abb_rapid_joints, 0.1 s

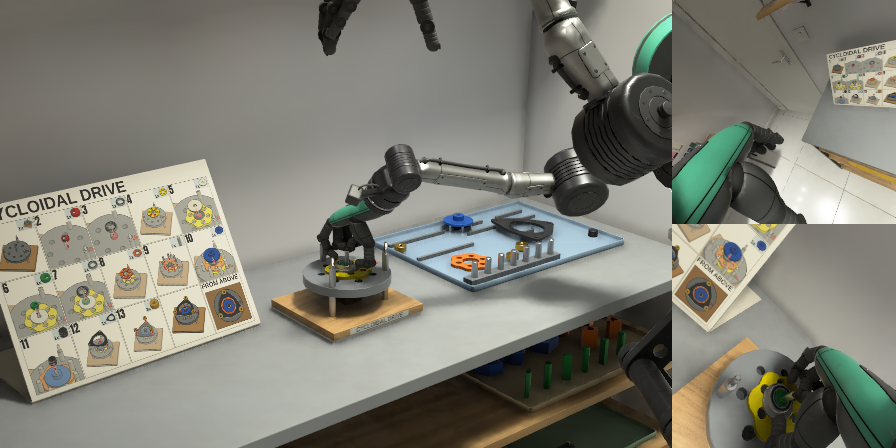R joints 28 29 -22 90 3 -85 60, 559 -319 886, 1 0 -100, 73 -68 1, 26, tips 16 19 106, 16 76 108, 6 43 74, -10 40 66, -21 39 59. L joints 98 27 -38 79 52 -115 30, 540 188 1366, 0 1 -100, -100 0 0, 96, tips 15 12 123, 21 -106 124, 4 -106 125, -13 -107 122, -28 -104 102. Torso joints 329. Base. Camera 624 1385 1572, -2 -94 -34, -100 3 0
T_ROB_R: MoveAbsJ [27.8,28.7,-21.6,90.4,2.8,-85.0,59.9], vmax, fine, tool0;
T_ROB_R: g_MoveTo 25.7;
T_ROB_R: Set_thumb [16.1,18.8,106.5];
T_ROB_R: Set_index [16.4,75.5,107.7];
T_ROB_R: Set_middle [6.4,43.5,73.8];
T_ROB_R: Set_ring [-9.8,40.3,65.9];
T_ROB_R: Set_little [-21.1,39.4,59.2];
T_ROB_L: MoveAbsJ [97.9,26.9,-38.4,79.3,51.8,-115.1,30.2], vmax, fine, tool0;
T_ROB_L: g_MoveTo 96.0;
T_ROB_L: Set_thumb [15.1,12.0,123.1];
T_ROB_L: Set_index [21.1,-105.7,124.2];
T_ROB_L: Set_middle [4.0,-106.2,125.3];
T_ROB_L: Set_ring [-12.5,-106.9,121.5];
T_ROB_L: Set_little [-28.1,-104.4,102.2];
Set_torso [328.6];
Set_base [0.0,0.0,0.0];

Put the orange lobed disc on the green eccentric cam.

T_ROB_R: MoveAbsJ [27.9,29.4,-20.8,92.9,3.4,-87.4,59.4], vmax, fine, tool0;
T_ROB_R: g_MoveTo 42.0;
T_ROB_R: Set_thumb [15.1,6.0,120.3];
T_ROB_R: Set_index [15.3,89.9,122.6];
T_ROB_R: Set_middle [6.4,43.3,73.3];
T_ROB_R: Set_ring [-9.9,40.3,65.9];
T_ROB_R: Set_little [-20.8,39.4,59.3];
T_ROB_L: MoveAbsJ [97.9,26.9,-38.4,79.4,51.8,-115.1,30.3], vmax, fine, tool0;
Set_base [0.0,-0.1,0.0];
